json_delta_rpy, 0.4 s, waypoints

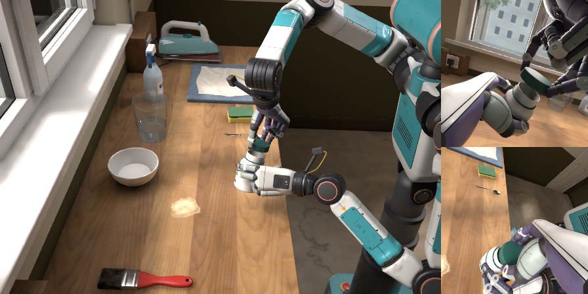R 480 62 218, 22 26 -94, -60 -72 -34, 47, tips 16 15 122, 23 77 123, 7 78 123, -8 29 64, -17 31 56. L 498 82 142, 50 -74 -45, -86 -40 -31, 59, tips 15 -10 123, 24 -83 123, 6 -83 123, -8 -28 64, -17 -31 57. Camera 585 1006 897, 0 -80 -59, -100 -2 3

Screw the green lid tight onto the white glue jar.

{"right": {"position": {"x": 0.9, "y": -0.5, "z": -10.5}, "rotation": {"roll": 1.1, "pitch": -0.7, "yaw": 0.0}, "grip": 0.35, "thumb": {"thumb_x": 4.6, "thumb_y": 46.6, "thumb_z": -20.0}, "index": {"index_x": -2.6, "index_y": -30.0, "index_z": -6.9}, "middle": {"middle_x": -1.0, "middle_y": -26.0, "middle_z": -9.0}, "ring": {"ring_x": -0.2, "ring_y": 0.1, "ring_z": -1.4}, "little": {"little_x": 0.6, "little_y": 0.1, "little_z": 1.0}}, "left": {"position": {"x": -0.1, "y": 0.0, "z": 0.2}, "grip": 0.47, "thumb": {"thumb_x": 5.1, "thumb_y": -51.3, "thumb_z": -21.1}, "index": {"index_x": -2.8, "index_y": 34.7, "index_z": -6.2}, "middle": {"middle_x": -0.7, "middle_y": 29.5, "middle_z": -9.0}, "ring": {"ring_x": -0.2, "ring_y": -0.1, "ring_z": -1.6}, "little": {"little_x": 0.5, "little_y": -0.1, "little_z": 0.8}}}
